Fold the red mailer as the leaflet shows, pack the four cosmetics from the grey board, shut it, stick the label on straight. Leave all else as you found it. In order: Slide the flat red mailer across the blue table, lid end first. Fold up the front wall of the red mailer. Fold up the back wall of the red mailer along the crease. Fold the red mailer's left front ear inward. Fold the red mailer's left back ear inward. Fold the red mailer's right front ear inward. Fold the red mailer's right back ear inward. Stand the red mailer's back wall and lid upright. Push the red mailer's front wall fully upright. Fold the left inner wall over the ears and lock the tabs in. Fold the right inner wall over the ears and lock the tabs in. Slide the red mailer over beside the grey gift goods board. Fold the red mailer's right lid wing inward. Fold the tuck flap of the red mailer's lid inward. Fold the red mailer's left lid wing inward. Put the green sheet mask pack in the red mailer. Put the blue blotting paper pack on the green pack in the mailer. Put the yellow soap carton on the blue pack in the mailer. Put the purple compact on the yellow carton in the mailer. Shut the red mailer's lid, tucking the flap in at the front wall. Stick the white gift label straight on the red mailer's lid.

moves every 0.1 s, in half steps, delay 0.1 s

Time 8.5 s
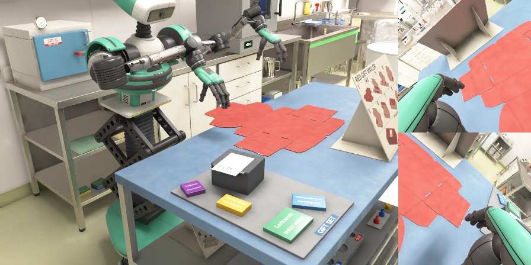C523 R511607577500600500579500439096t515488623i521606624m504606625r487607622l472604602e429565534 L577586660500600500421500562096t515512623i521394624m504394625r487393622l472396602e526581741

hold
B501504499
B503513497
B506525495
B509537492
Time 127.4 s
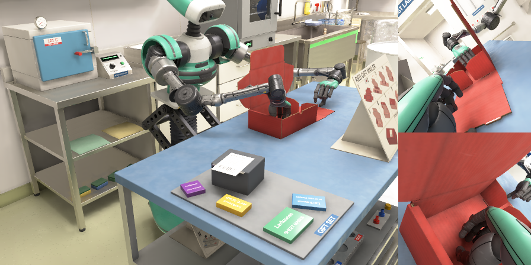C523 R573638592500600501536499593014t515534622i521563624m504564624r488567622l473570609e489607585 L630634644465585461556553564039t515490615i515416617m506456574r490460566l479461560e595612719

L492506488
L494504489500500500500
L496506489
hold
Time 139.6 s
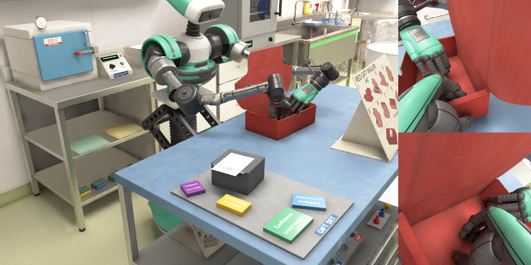C523 R572638591499600499536501593022t518527624i521563624m504566625r488567622l473570609e489606585 L594632623468588537576500565011t513465623i521440624m504438624r488435621l472436609e590602690

Lt507471487i499516493m501508497r500503499
Lt507470486i499516493
Li499516493
Rt497502500 Lt506471487r500501500
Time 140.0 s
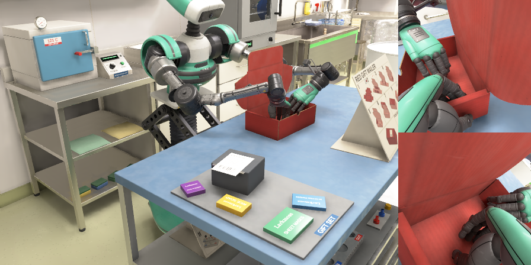C523 R572638591499600499536501593022t518527624i521563624m504566625r488567622l473570609e489607585 L594632623469588537576500565009t514465623i520441624m504440624r488438620l472436609e590602689

L504514502502494505500t503486495i500507498m500503499
L504506502493490497500t500501500i501500500m500499500r500499500
L503506503488490492500t500501500i500499500l500499500e515520544
Rt497503500 L501510503489494495500t501502501i500497501m500499501r500497501l500499501
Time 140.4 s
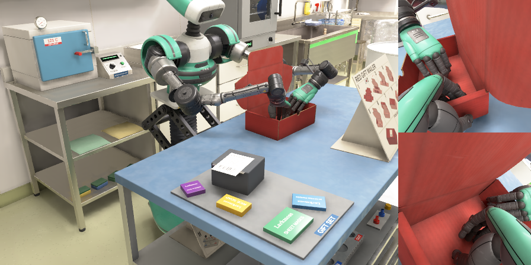C523 R572638591499600499536501593022t518527624i521563624m505566625r488567622l473570609e489607585 L594632623472591532574500567012t513466623i521440625m504438625r488437620l472436609e591604693

L501512503495498497500t503487497i500505499m500504499r500499501l500505501
Rt497504500 L504512500498498499500t505473490i500513496m500508497r500501500
Lt506465483i499519492m500511495r500504499
Lt505467484l501504499
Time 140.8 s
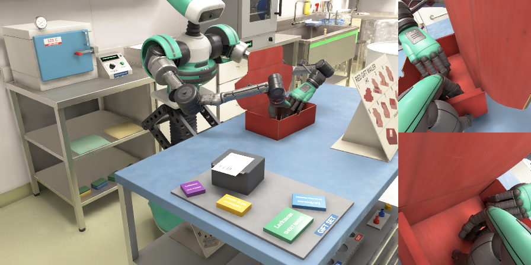C523 R572638591499600499536501593022t518527624i521563624m505566625r488567622l473570609e489606585 L594633624474593527573501568008t515464623i521441625m504439625r488436621l472439610e592606698

Li499516493l501504499
Rt497503500 Lr500502500
hold
Rt497502500 L503504495502498505500
L503504495507498508500t504469484r500502500
